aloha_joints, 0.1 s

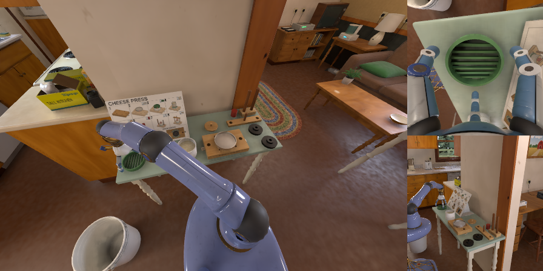R joints -49 62 3 50 -4 68 83, 466 480 43, 1 0 -100, 86 -52 1, 137, tips 0 -78 147, 66 38 148, -65 38 148. Torso joints 457. Base. Camera 16 139 717, 63 -10 -77, -16 -99 0
[-0.847, 1.082, 0.058, 0.879, -0.065, 1.178, 1.443, 0.96, 0.000, -0.078, 0.147, 0.066, 0.038, 0.148, -0.065, 0.038, 0.148, 0.457, 0.000, 0.000, 0.000]

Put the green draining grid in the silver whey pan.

[-0.848, 1.102, 0.056, 0.886, -0.065, 1.150, 1.444, 0.91, 0.000, -0.073, 0.148, 0.059, 0.034, 0.150, -0.058, 0.034, 0.150, 0.457, 0.000, 0.000, 0.000]
